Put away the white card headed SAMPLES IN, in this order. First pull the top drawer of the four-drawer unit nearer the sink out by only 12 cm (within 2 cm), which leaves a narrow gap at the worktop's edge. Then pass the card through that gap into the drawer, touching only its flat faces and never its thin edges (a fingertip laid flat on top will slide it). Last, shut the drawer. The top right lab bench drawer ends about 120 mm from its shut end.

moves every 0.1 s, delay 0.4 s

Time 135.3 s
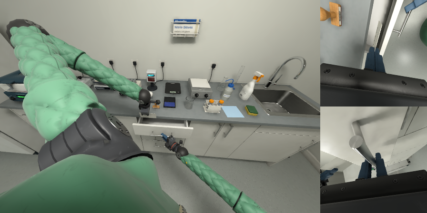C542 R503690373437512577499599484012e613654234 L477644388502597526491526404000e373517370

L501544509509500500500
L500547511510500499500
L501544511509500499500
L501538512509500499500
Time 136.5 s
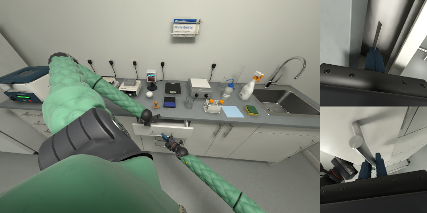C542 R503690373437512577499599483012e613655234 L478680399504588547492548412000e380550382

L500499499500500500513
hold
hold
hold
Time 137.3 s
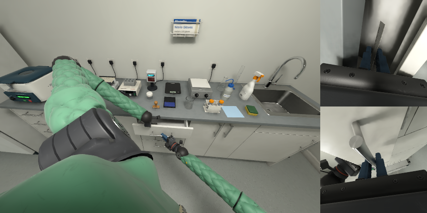C542 R503690373437512577499599483012e613654234 L478683401505587550492550414013e381552382

L496459478
L489457487
L482457498e490453483
L476459508e488447478
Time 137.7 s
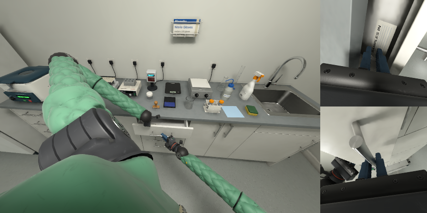C542 R503690373437512577499599484012e613654234 L478678398505587550492550414013e380548381

L473464513500500500537e490449476
L476470513
L483477509
L491486505
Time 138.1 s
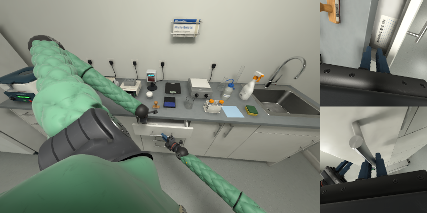C542 R503690373437512577499599484012e613654234 L472659394505587550492550414013e376530376

hold
hold
hold
hold
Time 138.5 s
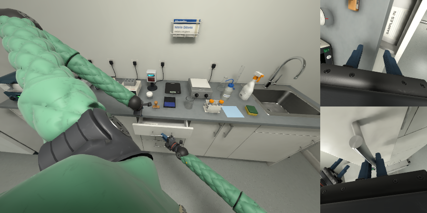C542 R503690374437512577499599483012e614654234 L463647399505587550492550414050e373510367

hold
R501498513
R502498529
R503498542 L499499500
R503498547
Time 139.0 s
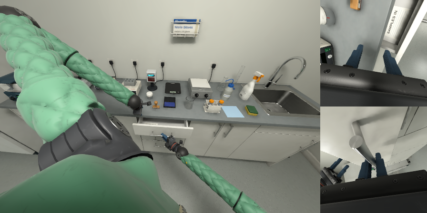C542 R503690373437512577499599483012e613654234 L463647399505587550492550414050e373509366

R503498544
R503498538
R502498526 L500497497
R501498516
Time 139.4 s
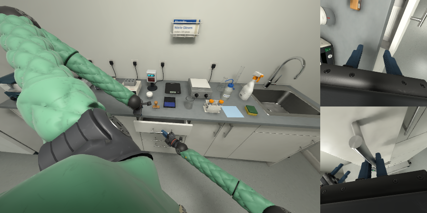C542 R504690385437511577498599484012e615645249 L463647400505587550492550414050e372509367

R501498510
R500498506
R500498502
hold
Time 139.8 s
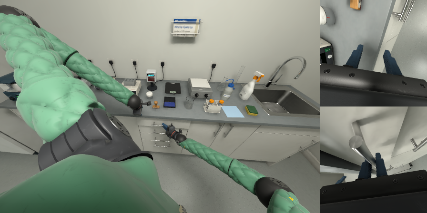C542 R506690400437511577498599484012e612631267 L463647399505587550492550414050e373508365

hold
hold
R500498501500501500540
R499498500501501500540
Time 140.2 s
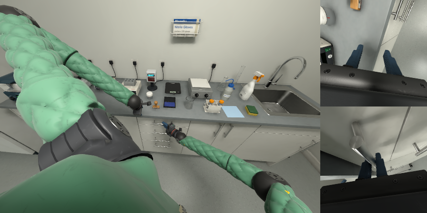C542 R506690403437512576499599484012e610628271 L463647399505587550492550414050e372508365

R499498500501500500540
R499498499500500500538 L499498498
hold
R499498494
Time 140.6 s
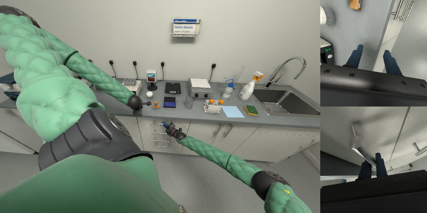C542 R506690404437512577499599484012e610628271 L463647399505587550492550414050e373509366

R499498483
R498499470
R496499458
R495498453
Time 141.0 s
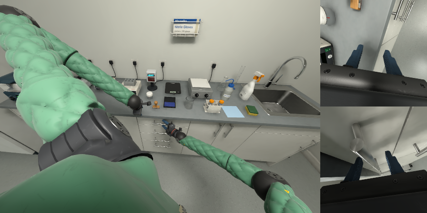C542 R506690404437512577499599484060e610628270 L463647399505587550492550414050e373508365

R496498457
R496498467 L500499499
R497499481
hold
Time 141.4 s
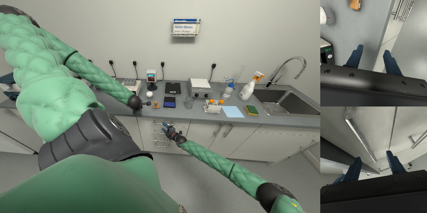C542 R505690393437512577499599484060e614637259 L463647399505587550492550414050e373508365

R499497500
hold
hold
hold
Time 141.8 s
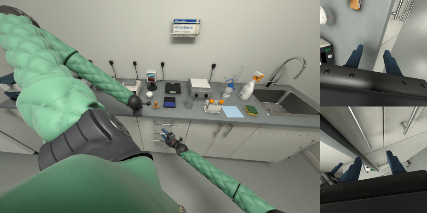C542 R504690380437512577499599483060e614649243 L463647400505587550492550414050e372509366

hold
R500498498
hold
hold
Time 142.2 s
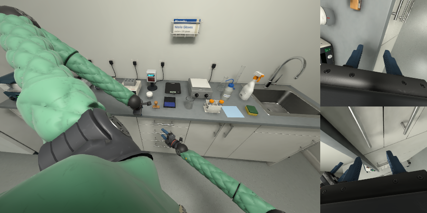C542 R504690379437512577499599484060e615649242 L463647399505587550492550414050e373509365

hold
hold
hold
hold
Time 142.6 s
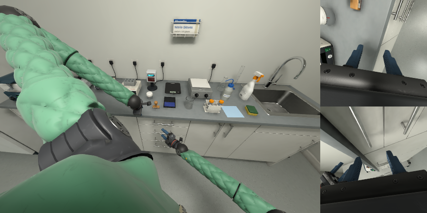C542 R504690379437512577499599484060e615649243 L463647399505587550492550414050e373509366

hold
hold
hold
R499498499
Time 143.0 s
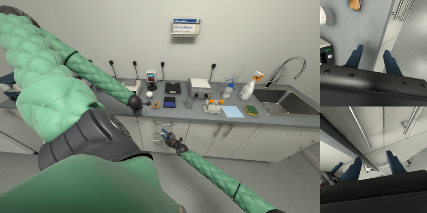C542 R504690379437512577499599484060e615649242 L463647399505587550492550414050e373509366

hold
hold
hold
hold
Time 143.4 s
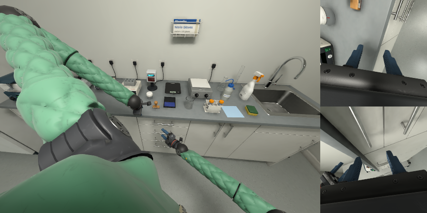C542 R504690379437512577499599484060e615649243 L463647399505587550492550414050e373509366

done
